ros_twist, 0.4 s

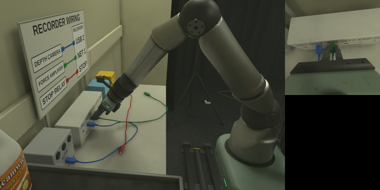R 635 -107 62, 66 -1 -75, -1 -100 0, 16. Base. Camera 367 643 537, 9 -90 -44, -99 -10 2

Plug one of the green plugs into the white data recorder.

twist: {linear: {x: -0.008, y: 0.000, z: 0.000}, angular: {x: 0.02, y: -0.01, z: -0.01}}
gripper: {position: 0.031}
cmd_vel: {linear: {x: 0.000, y: 0.000}, angular: {z: 0.000}}
